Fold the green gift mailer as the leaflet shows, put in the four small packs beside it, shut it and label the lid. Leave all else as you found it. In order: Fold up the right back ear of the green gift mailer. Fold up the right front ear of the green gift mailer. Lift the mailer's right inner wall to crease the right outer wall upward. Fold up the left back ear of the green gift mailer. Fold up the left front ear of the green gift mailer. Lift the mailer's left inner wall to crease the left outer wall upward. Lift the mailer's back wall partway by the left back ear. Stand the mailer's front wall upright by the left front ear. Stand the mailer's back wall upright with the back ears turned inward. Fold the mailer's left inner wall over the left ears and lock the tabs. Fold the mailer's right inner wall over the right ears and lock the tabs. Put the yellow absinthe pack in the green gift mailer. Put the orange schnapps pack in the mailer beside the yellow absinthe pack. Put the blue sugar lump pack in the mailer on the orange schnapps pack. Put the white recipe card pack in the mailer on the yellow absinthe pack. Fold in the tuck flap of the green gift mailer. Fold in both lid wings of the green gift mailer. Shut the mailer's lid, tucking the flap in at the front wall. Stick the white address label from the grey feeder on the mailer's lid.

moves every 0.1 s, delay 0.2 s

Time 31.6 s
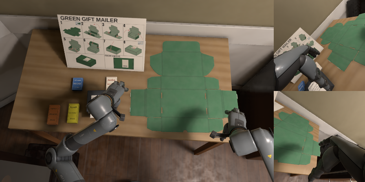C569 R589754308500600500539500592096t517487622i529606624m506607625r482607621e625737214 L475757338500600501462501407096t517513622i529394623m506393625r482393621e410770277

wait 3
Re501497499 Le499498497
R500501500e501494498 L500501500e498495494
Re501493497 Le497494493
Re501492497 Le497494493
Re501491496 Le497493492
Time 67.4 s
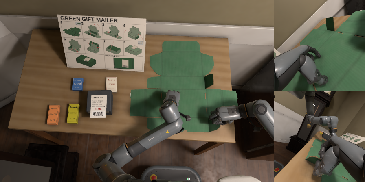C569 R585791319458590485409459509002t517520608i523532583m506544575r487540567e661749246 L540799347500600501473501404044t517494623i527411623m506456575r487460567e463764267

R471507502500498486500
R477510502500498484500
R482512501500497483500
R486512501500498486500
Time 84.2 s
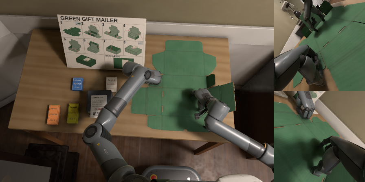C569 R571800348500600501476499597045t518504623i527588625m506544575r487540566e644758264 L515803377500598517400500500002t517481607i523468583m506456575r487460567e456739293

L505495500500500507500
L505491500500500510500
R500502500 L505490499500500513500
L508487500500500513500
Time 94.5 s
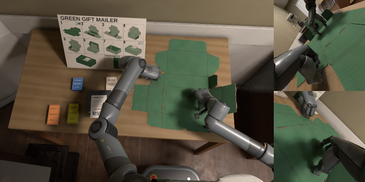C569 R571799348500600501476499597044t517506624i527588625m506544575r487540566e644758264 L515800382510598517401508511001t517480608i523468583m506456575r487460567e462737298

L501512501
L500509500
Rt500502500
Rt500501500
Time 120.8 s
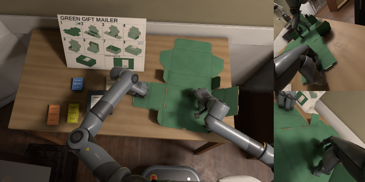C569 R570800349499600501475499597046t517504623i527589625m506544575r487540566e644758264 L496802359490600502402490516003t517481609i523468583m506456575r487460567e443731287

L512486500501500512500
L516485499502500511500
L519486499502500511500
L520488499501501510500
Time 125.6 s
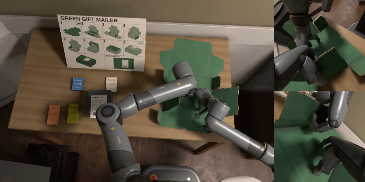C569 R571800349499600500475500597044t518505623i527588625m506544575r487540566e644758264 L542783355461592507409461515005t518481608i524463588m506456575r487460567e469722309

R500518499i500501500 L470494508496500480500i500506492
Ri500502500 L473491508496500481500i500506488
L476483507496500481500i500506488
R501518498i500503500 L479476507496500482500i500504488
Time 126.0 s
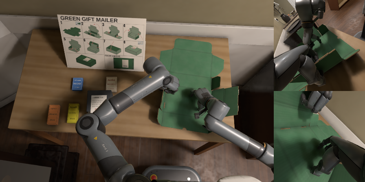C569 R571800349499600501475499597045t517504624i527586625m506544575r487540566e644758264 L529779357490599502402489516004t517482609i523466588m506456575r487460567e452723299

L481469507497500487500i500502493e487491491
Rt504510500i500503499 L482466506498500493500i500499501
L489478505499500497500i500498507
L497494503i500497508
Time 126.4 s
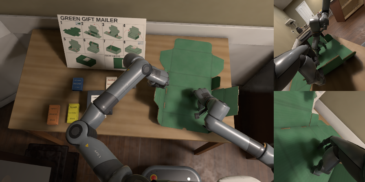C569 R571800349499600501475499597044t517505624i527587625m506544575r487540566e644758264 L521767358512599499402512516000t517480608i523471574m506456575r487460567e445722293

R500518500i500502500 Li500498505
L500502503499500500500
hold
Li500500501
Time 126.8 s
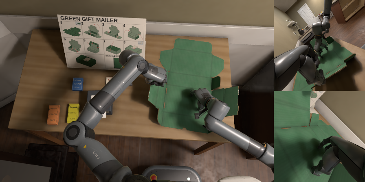C569 R571800349499600500475500597044t517505623i527588625m506544575r487540566e644758264 L519763358514599498402514516001t517480608i523468583m506456575r487460567e443720292

Rt503509501 Lt500502504i500497513
Lt499510512i501478535
Lt499523515i504446541
Lt500528510i505435526
Lt501523503i505448506
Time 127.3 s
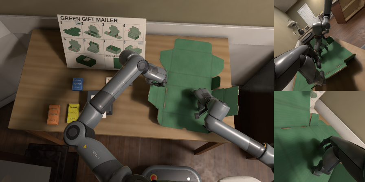C569 R571800349499600500475500597044t517505623i527588625m506544575r487540566e644758264 L519763358514599498402514516012t517486616i523458609m506456575r487460567e443720292

hold
Ri500503501 Lt500505499
hold
hold
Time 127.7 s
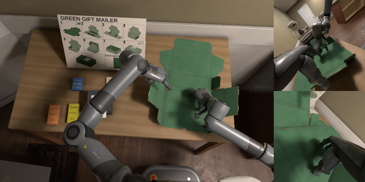C569 R571800349499600500475500597044t517505623i527588625m506544575r487540566e644758264 L519763358514599498402514516069t517512622i529396624m506456575r487460567e443720292

R501508500t502505501 L508505518501496504500t500497501i499506501
R500499500t501507501i500496500m500500499 L516508532502492509500t500492502i499512501
R493494503501496500500t500514499i499486499m500500497r500500497 L521509537503490511500t500487502i499515501
R486490503502491500500t501524497i498475497 L521508535504489511500t500489501i499512500
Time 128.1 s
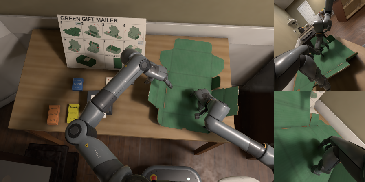C569 R571799348500600500475500597043t517507624i527590626m506544575r487540566e644758264 L521764363510600500401510512068t517512622i529399625m506456575r487460567e445720294

R480492502502487500500t499492499i500504499m500500501r500500501 L521507533504489511500t500501500i499511500
R476498503502485501500 L519508533504490511500i499511500
R480503504501487501500t499481501 L515513528504492509500i499511500
R490504502 L508511515t500501500i499512500
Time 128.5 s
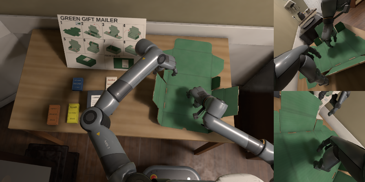C569 R564797350500600502462498592027t517518623i526578625m506544574r487540565e643757267 L529767378493600503400494497051t517504624i527415625m506456575r487460567e457719304

Lt500495501i500503500r500500499
R500499499 Lt500478502i499515497m500500498r500500498
L499500499t500496500i500504500m500499500r500500499
Lt500496498m500500501r500500501
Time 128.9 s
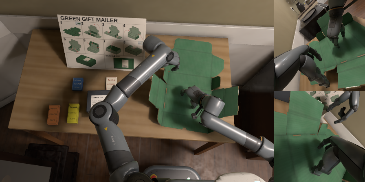C569 R560798350499600502454498589045t517504624i527588625m506544575r487540567e642756270 L532770384487599505401488492046t517504624i526426625m506456575r487460567e465718308

Lt500499498m500500501r500500501
Lt500493499
Lt500489500
Lt500487500
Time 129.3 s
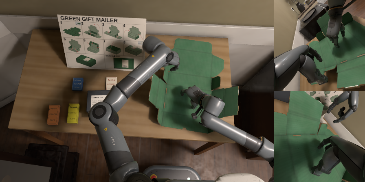C569 R560798351499600502454497589045t517504624i527588625m506544575r487540567e642756270 L532770384487599506401488492034t517494624i526431625m506456575r487460567e465718308

Lt500487500
R500500500 L500500500t500489499i499511497m500500499r500500499
Lt502476494i498526490m500500497r500500497
R497500500500499500500 L501502502500499501500t500498500i500498500m500501500r500500501
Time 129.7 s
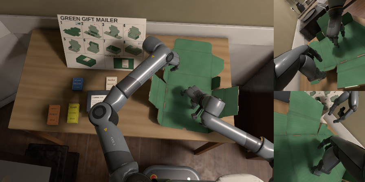C569 R560798350499600502454497589045t517504624i527588625m506544575r487540567e642756270 L532770384487599506401488492020t517480624i526431625m506456575r487460567e465718308

R493502500500496500500 L505508507501497503500m500500501r500500501
R492505501500495500500 L505517509501497503500
R495510501500497500500 L501528507501498502500
R498513500 L497530503
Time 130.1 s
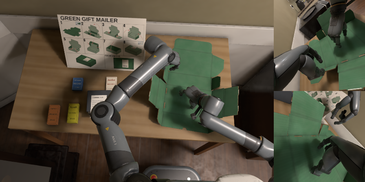C569 R558798350499600502451497587045t517504624i527588625m506544575r487540567e641756271 L533772385485599506402486489012t517474623i525434624m506456575r487460567e466719309

R499515499 L497516501
R500518498t501502500
R502519498t502504500 L500501502
R503518498
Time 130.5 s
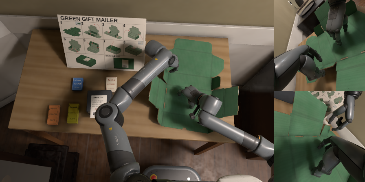C569 R557800351499600502449498586048t514501623i527588625m506544575r487540567e640756272 L532781386484598506402484488016t517477624i526431625m506456575r487460567e470722309

Rt504505501
Rt504506501
Rt505506501
Rt505506502
Rt506507502
hold
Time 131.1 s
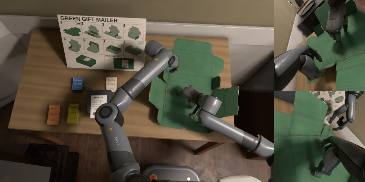C569 R557800351500600501449499586048t514502623i527588625m506544575r487540567e639756273 L532781386484598507402484488017t517477624i526431625m506456575r487460567e469722309

Rt506508502i500500501
Rt506508501
Rt507508501
Rt507509501
hold
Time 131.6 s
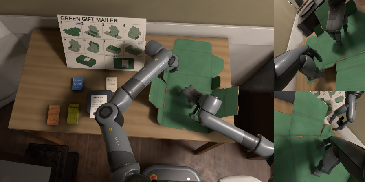C569 R557800351500600501449499586047t515503624i527588625m506544575r487540567e639756273 L532781386484598507402484488017t517477624i526431625m506456575r487460567e469722309

hold
Rt507509500
Ri500499499
Rt508510500
hold
L499505502t500495500i500504500
Rt507511501 L498512503
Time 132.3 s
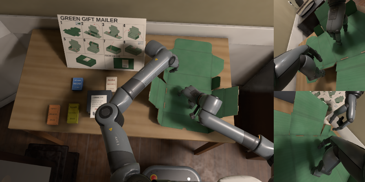C569 R557800351500600501449499586047t516503623i527588625m506544575r487540567e640756273 L532781386483598507402484488017t517477624i526431625m506456575r487460567e469722309

L498517503t500495500i500504500
L498519503t500496500i500504500
L498516503t500496500i500504500
Rt507512502i500498501 L498510502t500496500i500504500
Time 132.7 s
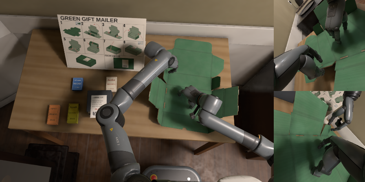C569 R557800351500600501448499586047t517503623i527589624m506544575r487540567e640756273 L531785387483598507402484488010t517472624i525435625m506456575r487460567e470724308

Lt500496500i500504500
Lt500496500i500504500
Rt508512501 L500501503t500496500i500504500
Lt500496500i500505500
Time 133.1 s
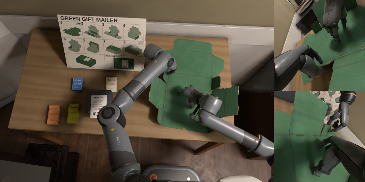C569 R557800351500600501448499586046t517503624i527588625m506544575r487540567e640756273 L531789387483598507402484488003t517468624i525439625m506456575r487460567e471725308

Rt508513500 Lt500496500i500505500
Lt500496499i500504499
Lt502484494i499515493m500500498r500500498
Lt503474488i498525486m500500497r500500497
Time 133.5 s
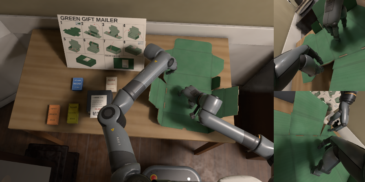C569 R557800351500600501448499586046t517504624i527588625m506544575r487540567e640756273 L531788387483598507402484488000t517464624i524443625m506456575r487460567e471725308

Lt504472486i498529482
Li498530483m500500497r500500497
Ri500498499 L497502502t504475488m500500497r500500497
L497500499501500500500m500500497
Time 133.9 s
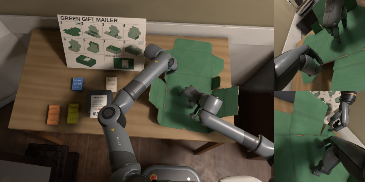C569 R558800351500600501448499586046t517504623i527589625m506544575r487540567e640756273 L532788387484598507402485488000t517459622i524445624m506456572r487460564e471725308

Ri500498499 L498498496503500500500m500500497r500500497
Rt506513500i500499500 L498495493504500501500
L498494489505501500500t505476489m500500497r500499497
Rt505514501 L500493486506501499500e476497489
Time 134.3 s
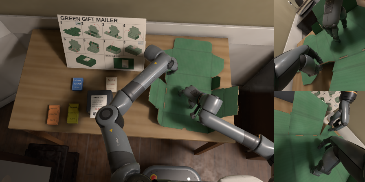C569 R558800351500600500449500586045t518504623i527587624m506544575r487540567e640756273 L532788386485598509402486487000t516458622i524445624m506456569r487460561e468726307

Ri500500501 L501493483507500499500m500500497r500499498
L502494480507500499500
Rt504515501i500501501 L502496478508501499500
Ri500502500 L500499477508501499500t506475488m500499498r500499499
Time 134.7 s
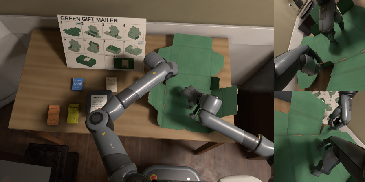C569 R557800351500600500448500586046t519503623i527586625m506544575r487540567e640756273 L532785380486597519402488486000t516458622i524446624m506456566r487459558e459726302

Rt503516500i500503500 L498503477507500499500
L497507477507500498500
Rt502515500i500503500 L498510478507501498500
Ri500503500 L498513480507501499500
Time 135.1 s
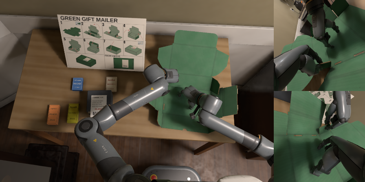C569 R557800351499600500448499586045t519503624i527586625m506544575r487540567e640756273 L531784372487594531402492484000t514458622i524447624m506455563r486458557e449727295

Ri500503500 L498516483505501499500
L498517486502501500500
Rt501514501i500503500 L499517490500500500500t509475488
Ri500503500 L499516493
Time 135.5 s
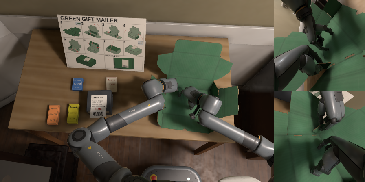C569 R557800350499600501449499586045t518504623i527587625m506544575r487540567e640756273 L531787364490590542401496484000t514459622i524447624m506455563r486457556e443731286

L499514496
Rt502514500
L500508501
hold
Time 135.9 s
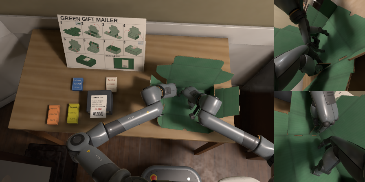C569 R557800350500600500449500586046t517504624i527589625m506544575r487540567e639756273 L530790360490589544401497484000t515459622i524447624m506455563r486457556e442733283

Ri500500499
Rt502513500
Ri500499499 L500504502
Ri500499500 L500499502498498501500
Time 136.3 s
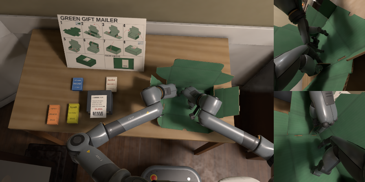C569 R557800350500600500449500586046t517504623i527590625m506544575r487540567e639756273 L530791360490590543401497484000t515459622i524448624m506455563r486457556e442734283

L501494505496497501500
Rt502514501i500499501 L503492508494498501500
Rt502515501i500499501 L503491512493500501500
Rt502516501 L503490515492500502500t509474487i498526484
